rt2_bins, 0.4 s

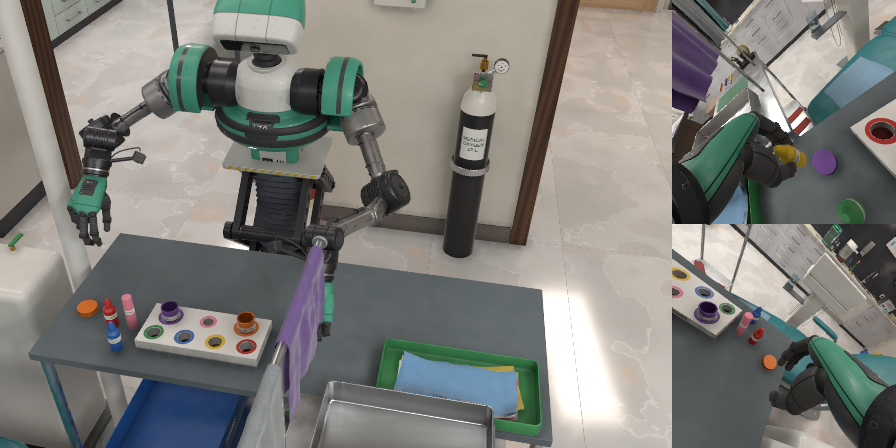R 492 -287 160, 0 0 -100, 100 0 0, 40, tips 15 19 125, 24 74 125, 6 75 125, -10 40 66, -21 39 59. L 670 250 98, 1 1 -100, -100 1 -1, 21, tips 15 -27 124, 24 -63 126, 6 -62 125, -10 -42 56, -22 -42 51. Base. Camera 1620 497 1115, -79 -16 -59, -20 98 1

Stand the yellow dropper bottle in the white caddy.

0 128 128 128 128 128 128 149 128 128 128 128 128 128 128 128 128 128 128 128 128 128 128 121 86 133 129 127 123 240 128 128 128 128 128 128 128 128 128 128 128 128 128 128 128 128 128 128
